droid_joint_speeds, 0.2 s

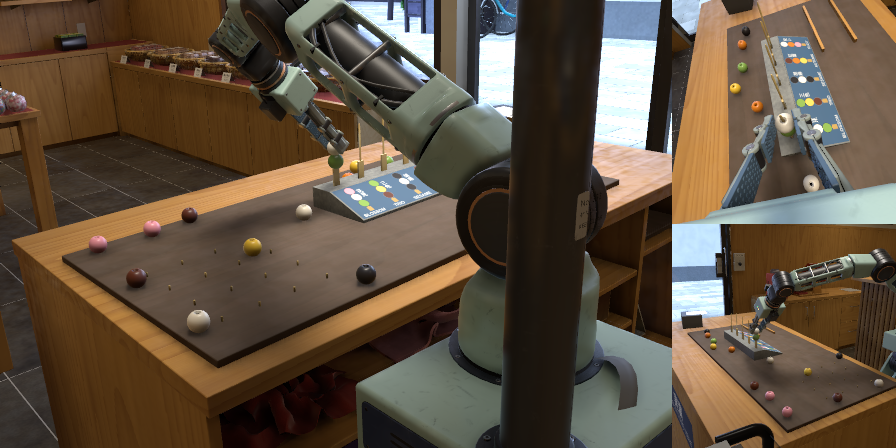R joints -9 57 -39 57 -11 61 82, 680 -279 140, 3 -68 -73, -100 -4 -1, 27. Torso joints 300. Base. Camera -352 532 468, 74 -58 -35, -63 -77 -5

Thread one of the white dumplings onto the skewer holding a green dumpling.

[0.00, 0.00, 0.00, 0.00, 0.00, 0.00, 0.00, 0.70, 0.000, 0.000, 0.000, 0.00]
